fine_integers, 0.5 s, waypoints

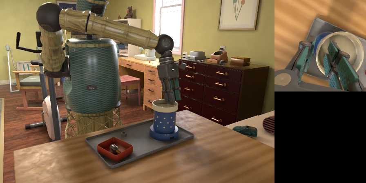R 643 357 166, 24 13 -96, 50 -87 1, 28. Camera 1493 42 443, -95 18 -27, 18 98 0
64315,35731,16608,-29416,-7884,-4185,2806

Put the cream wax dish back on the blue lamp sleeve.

63854,34154,24578,-28979,-7764,-5545,6852
